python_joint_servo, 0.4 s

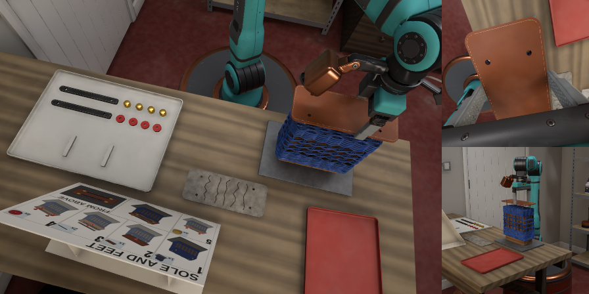R joints -28 -12 101 0 91 128, 475 221 278, 0 0 -100, 99 -17 0, 95. Base. Camera 823 -96 826, -41 2 -91, -6 100 5
arm.servo_j([-0.490, -0.210, 1.768, 0.002, 1.582, 2.229])
arm.gripper.move(0.095)
base.move(0.000, 0.000, 0.000)

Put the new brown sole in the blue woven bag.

arm.servo_j([-0.490, -0.211, 1.784, 0.001, 1.567, 2.229])
arm.gripper.move(0.085)
